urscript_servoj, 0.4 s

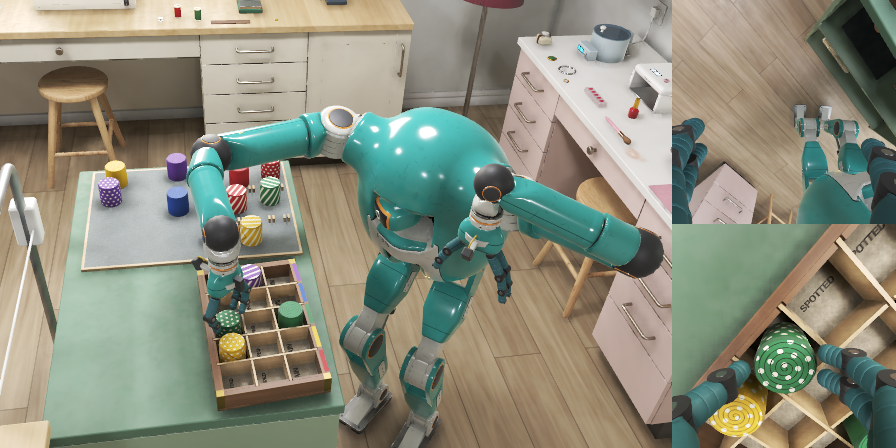R joints 108 58 -69 84 -87 93 47, 579 -179 78, -2 1 -100, -100 -6 2, 56, tips 0 -37 146, 12 36 147, -12 36 147. L joints 116 94 -47 130 -53 107 -18, 330 251 247, -1 -1 -100, 0 -100 1, 126, tips 0 75 145, 12 -74 147, -12 -74 147. Torso joints 380. Base. Camera 1407 573 1242, -67 -40 -63, -55 83 6
servoj([1.8808, 1.0154, -1.2065, 1.4743, -1.5139, 1.6299, 0.8281]) # right
rq_move(142) # right
set_thumb([0.000, -0.037, 0.146]) # right
set_index([0.012, 0.036, 0.147]) # right
set_middle([-0.012, 0.036, 0.147]) # right
servoj([2.0208, 1.6394, -0.8221, 2.2730, -0.9263, 1.8589, -0.3071]) # left
rq_move(0) # left
set_thumb([0.000, 0.075, 0.145]) # left
set_index([0.012, -0.074, 0.147]) # left
set_middle([-0.012, -0.074, 0.147]) # left
set_torso([0.380])
set_base([0.000, 0.000, 0.0000])

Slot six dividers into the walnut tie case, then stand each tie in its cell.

servoj([1.8887, 1.1846, -1.1655, 1.5671, -1.4651, 1.7014, 0.7852]) # right
servoj([2.0201, 1.6401, -0.8222, 2.2729, -0.9267, 1.8585, -0.3083]) # left
set_base([0.000, 0.000, 0.0001])
